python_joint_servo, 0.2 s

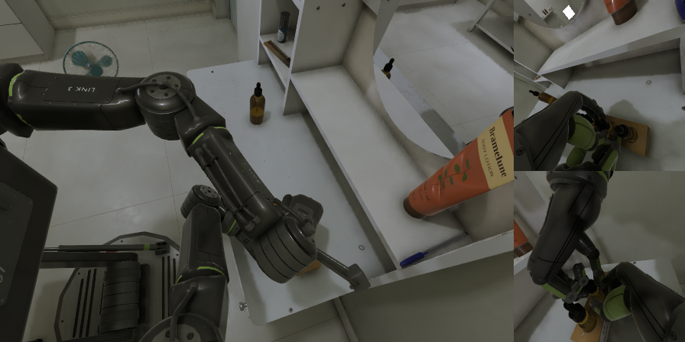R joints 89 -1 -121 89 -145 104 24, 567 -20 38, 87 14 -48, 16 -99 0, 7, tips 16 33 123, 16 65 125, 7 45 63, -10 43 56, -22 42 51. L joints 89 -6 -92 61 57 -104 113, 569 -21 75, 0 0 -100, -63 -77 0, 16, tips 15 -30 124, 24 -62 126, 6 -60 125, -10 -40 66, -21 -39 59. Torso joints 277. Base. Camera 428 -161 594, 13 50 -86, 98 -19 4
right.servo_j([1.548, -0.017, -2.106, 1.559, -2.525, 1.811, 0.411])
right.gripper.move(0.007)
right.move_thumb(0.016, 0.033, 0.123)
right.move_index(0.016, 0.065, 0.125)
right.move_middle(0.007, 0.045, 0.063)
right.move_ring(-0.010, 0.043, 0.056)
right.move_little(-0.022, 0.042, 0.051)
left.servo_j([1.560, -0.099, -1.609, 1.060, 0.989, -1.816, 1.981])
left.gripper.move(0.016)
left.move_thumb(0.015, -0.030, 0.124)
left.move_index(0.024, -0.062, 0.126)
left.move_middle(0.006, -0.060, 0.125)
left.move_ring(-0.010, -0.040, 0.066)
left.move_little(-0.021, -0.039, 0.059)
torso.move(0.277)
base.move(0.000, 0.000, 0.000)

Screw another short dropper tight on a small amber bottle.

right.servo_j([1.545, -0.016, -2.109, 1.555, -2.524, 1.806, 0.410])
right.gripper.move(0.000)
right.move_thumb(0.021, 0.075, 0.099)
right.move_index(0.025, 0.020, 0.098)
right.move_middle(0.007, 0.044, 0.063)
right.move_ring(-0.010, 0.044, 0.055)
right.move_little(-0.021, 0.041, 0.052)
left.servo_j([1.564, -0.053, -1.613, 1.136, 0.974, -1.762, 1.898])
left.gripper.move(0.000)
left.move_thumb(0.016, -0.038, 0.122)
left.move_index(0.023, -0.058, 0.125)
left.move_middle(0.006, -0.058, 0.125)
left.move_ring(-0.010, -0.040, 0.063)
left.move_little(-0.021, -0.039, 0.057)
